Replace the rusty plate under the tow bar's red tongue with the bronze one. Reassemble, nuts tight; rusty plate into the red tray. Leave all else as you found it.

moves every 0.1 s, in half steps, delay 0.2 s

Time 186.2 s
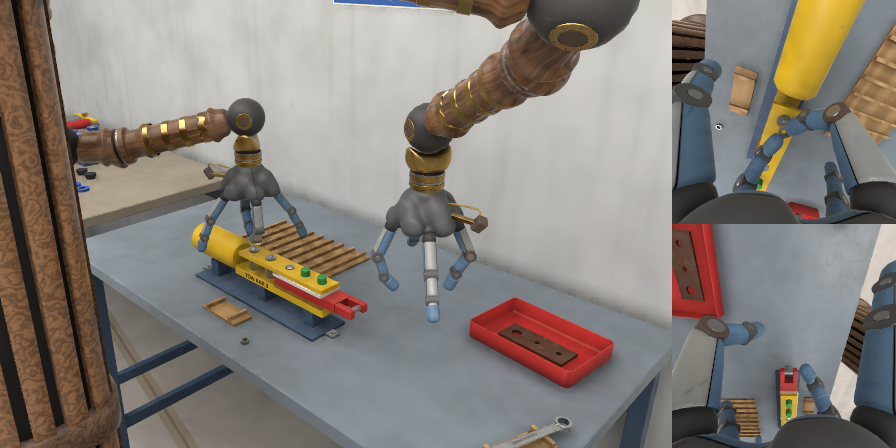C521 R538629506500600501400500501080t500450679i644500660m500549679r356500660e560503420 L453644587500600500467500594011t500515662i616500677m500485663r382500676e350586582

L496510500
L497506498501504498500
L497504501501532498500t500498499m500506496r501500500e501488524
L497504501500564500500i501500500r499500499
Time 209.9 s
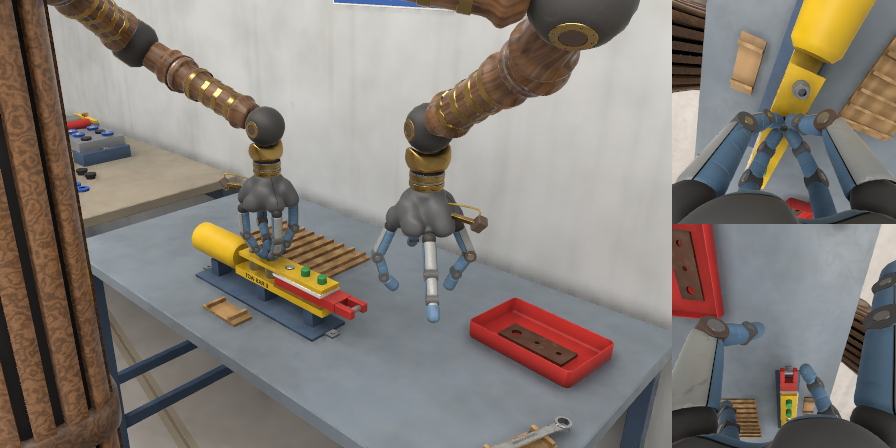C521 R538629506500600500400500501080t500450679i644500660m500549679r356500660e560503420 L464645576500600500482500598013t500516678i515501679m500483678r484500679e390532635

L497498501500606500500
L497498501498608499500
L497500501498608499500e563432498
L497498501500606500500
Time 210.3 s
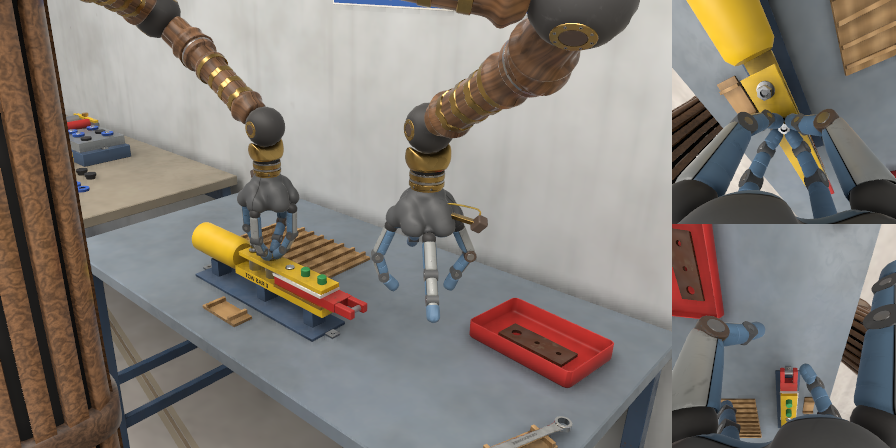C521 R538629506500600500400500501080t500450679i644500660m500549679r356500660e560503420 L464645576500600501560500580014t500516678i515500679m499483679r484500679e403517637

L497498501500606500500
L497500501500606500500
L497498501500606500500m502516491r518503490
L497498501500606500500e569440471
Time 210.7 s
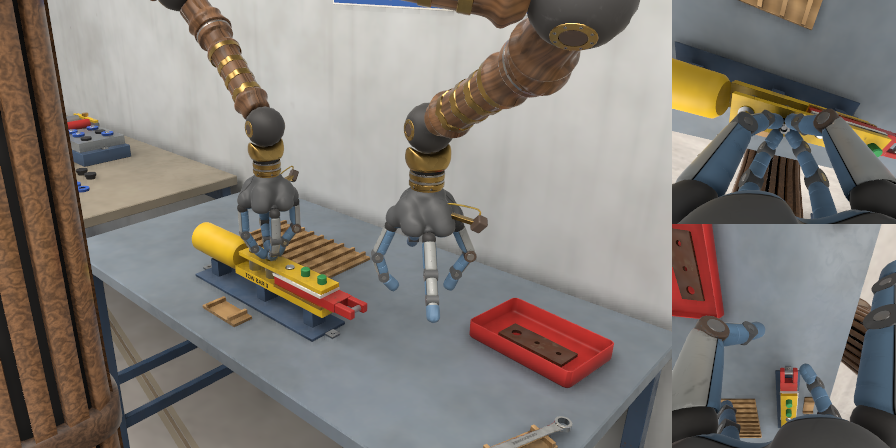C521 R538629506500600500400500501080t500450679i644500660m500549679r356500660e560503420 L464645576500600500600500510014t500516678i515500679m499483679r484500679e417503634

L497500501498602499500
L497498501498566499500
L496498502500522500500
hold
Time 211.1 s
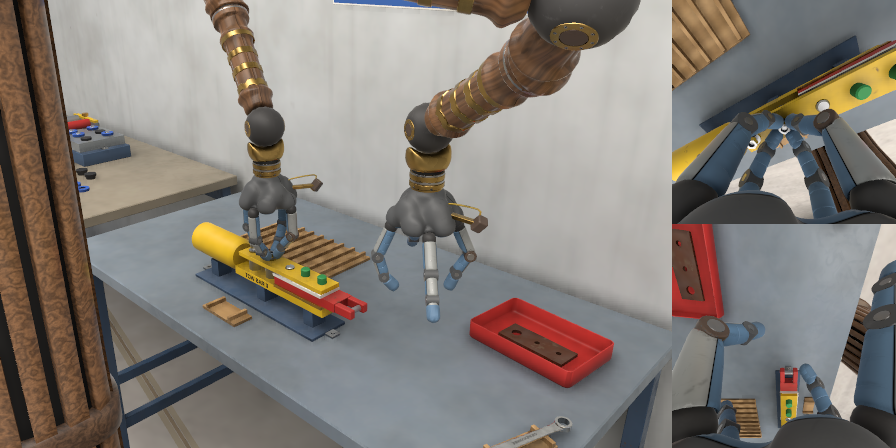C521 R538629506500600500400500501080t500450679i644500660m500549679r356500660e560503420 L464645576500600500582500443014t500516678i514500679m499483679r483500679e427493630

hold
L496500500500496500500t500491495i486499492m502513493r515502492
L496500500500496500500t500497498i495500497m501505497r506501497
L496498500500494500500t500501500i501500500m500499500r499500500
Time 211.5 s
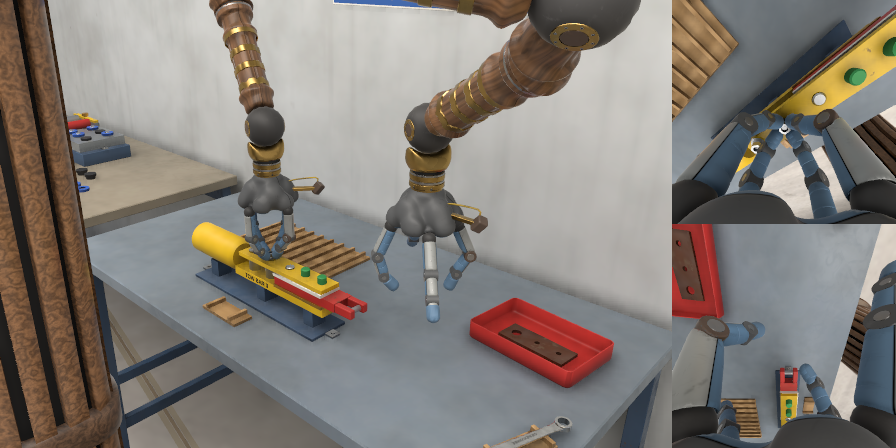C521 R538629506500600501400500501080t500450679i644500660m500549679r356500660e560503420 L464645576500600500576500435014t500516678i514500679m499483679r483501679e429492629

L496498500500486500500t500501500m500499500r499500500
L497500501500452500500t500501500i501499500m500498500r498500500
L497500501500414500500t500502500i502499500m500498500r498500500
L494500501500396500500t500505500i505499499m500495500r495501499
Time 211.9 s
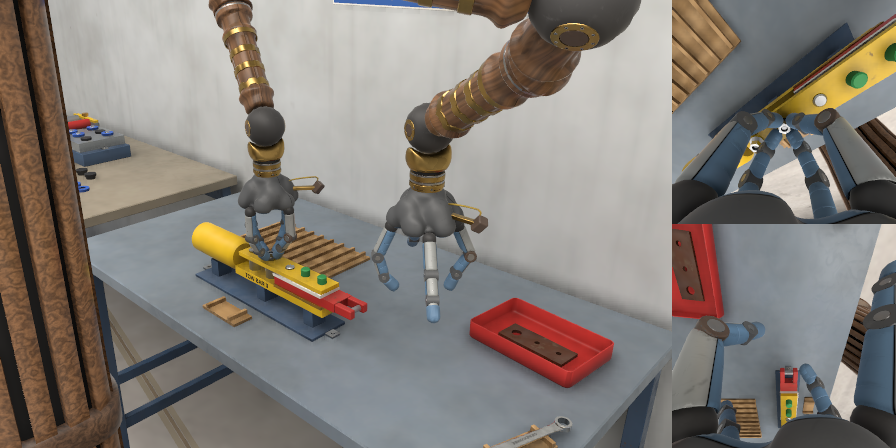C521 R539629506500600501400500501080t500450679i644500660m500549679r356500660e560503420 L464645576500600500583500444017t500518678i516500679m499481679r481500680e426494630

L494500501501392498500t500504500i507499499m501496500
L496500500501392498500r497500499e439562518
L497500498501394498500i503500500
L498498499500394500500
